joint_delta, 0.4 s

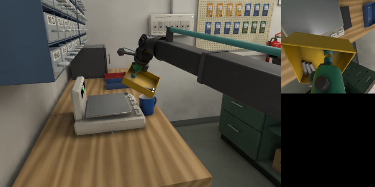R joints -60 97 199 199 7 -60 106, 520 868 227, 21 57 -79, 67 51 54, 0. Torso joints 675. Camera -185 364 438, 79 52 -32, 54 -84 -2

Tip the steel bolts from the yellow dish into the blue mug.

R523492514514483652589500
